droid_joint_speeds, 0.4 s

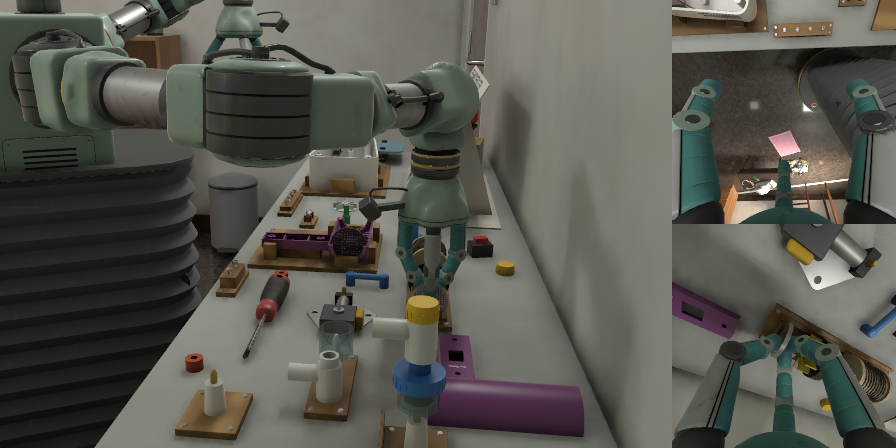R joints 93 68 -97 100 -122 104 117, 461 -425 51, 1 0 -100, 47 88 0, 1, tips 0 -12 146, 5 4 145, -6 4 146. L joints 112 52 -82 119 -114 133 -67, 382 242 244, 0 0 -100, 0 -100 0, 142, tips 0 82 147, 71 -41 147, -71 -41 147. Torso joints 276. Base. Camera 47 -1136 396, 35 88 -31, 93 -37 1

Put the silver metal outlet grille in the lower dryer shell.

[0.37, -0.02, 0.01, -0.02, -0.03, 0.46, -0.23, 0.95, 0.000, 0.000, 0.000, 0.000, 0.000, 0.000, 0.000, 0.000, 0.000, 0.00, 0.00, 0.00, 0.00, 0.00, 0.00, 0.00, 0.00, 0.000, 0.000, 0.000, 0.000, 0.000, 0.000, 0.000, 0.000, 0.000, 0.000, 0.000, 0.000, 0.000]
